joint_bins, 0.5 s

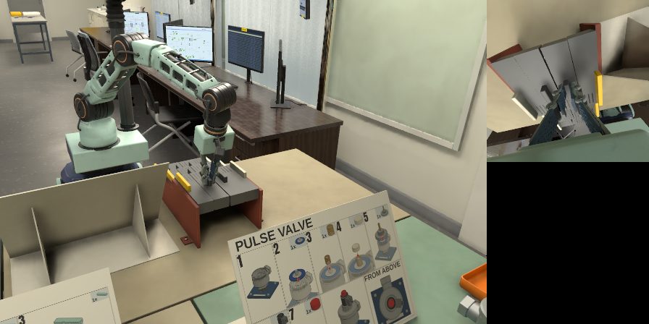R joints -19 45 4 64 5 87 21, 526 226 1019, -31 1 -95, 0 -100 -1, 12. Torso joints 365. Base. Camera 1488 -197 1557, -79 44 -42, 48 87 2

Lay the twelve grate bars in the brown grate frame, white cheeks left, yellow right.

128 129 128 128 128 127 128 88 128 128 128 128
